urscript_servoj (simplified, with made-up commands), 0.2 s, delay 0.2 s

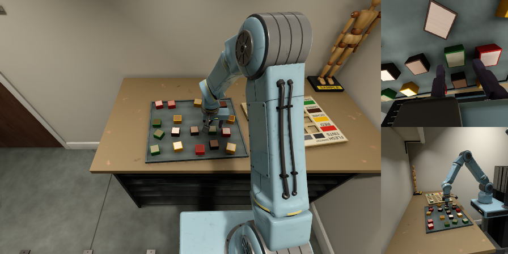R joints -8 34 5 114 -15 37 8, 516 97 59, 0 0 -100, -2 -100 0, 46. Torso joints 480. Base. Camera 16 183 662, 63 -1 -78, -2 -100 0
servoj([-0.1430, 0.6021, 0.0868, 1.9811, -0.2534, 0.6486, 0.1453])
rq_move(92)
set_torso([0.480])
set_base([0.000, 0.000, 0.0000])

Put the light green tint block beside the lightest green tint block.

servoj([-0.1392, 0.6524, 0.0918, 1.9908, -0.2572, 0.5789, 0.1848])
